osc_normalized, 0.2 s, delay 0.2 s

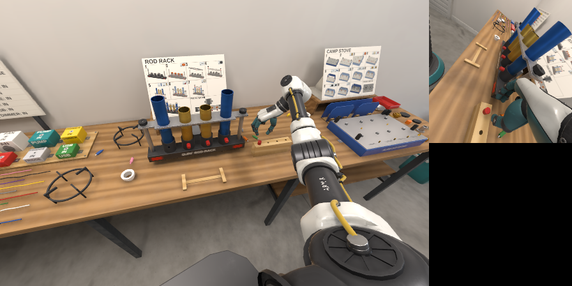R 496 -529 153, 0 0 -100, 50 87 0, 34, tips 15 22 124, 24 71 126, 7 72 126, -10 40 66, -21 39 59. Base. Head -28 42. Camera 84 -45 649, 63 -35 -70, -47 -88 1

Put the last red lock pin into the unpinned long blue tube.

[-0.001, -0.001, -0.108, 0.000, 0.000, 0.000, 0.27, 0.000, 0.000, 0.000, 0.000, 0.000, 0.000, 0.000, 0.000, 0.000, 0.000, 0.000, 0.000, 0.000, 0.000, 0.000, 0.000, 0.000, 0.000, 0.000, 0.000]
